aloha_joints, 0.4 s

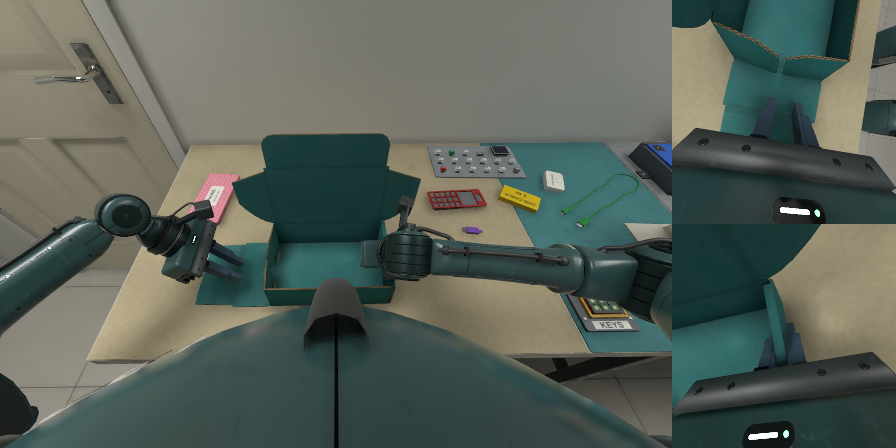R joints 51 36 -87 118 20 -83 83, 425 -99 26, 54 1 -84, 2 -100 1, 9. L joints 16 54 -31 110 84 -72 -58, 376 199 44, 1 -58 -82, -100 -3 1, 24. Torso joints 417. Base. Head 0 52. Camera 103 1 538, 62 0 -79, 0 -100 0
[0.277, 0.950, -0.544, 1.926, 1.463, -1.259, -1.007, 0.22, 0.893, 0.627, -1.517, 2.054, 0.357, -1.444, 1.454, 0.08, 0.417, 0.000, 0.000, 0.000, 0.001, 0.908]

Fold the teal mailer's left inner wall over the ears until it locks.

[0.431, 0.981, -0.645, 1.973, 1.242, -1.471, -0.838, 0.49, 0.883, 0.623, -1.528, 2.035, 0.348, -1.427, 1.453, 0.06, 0.416, 0.000, 0.000, 0.000, 0.002, 0.908]
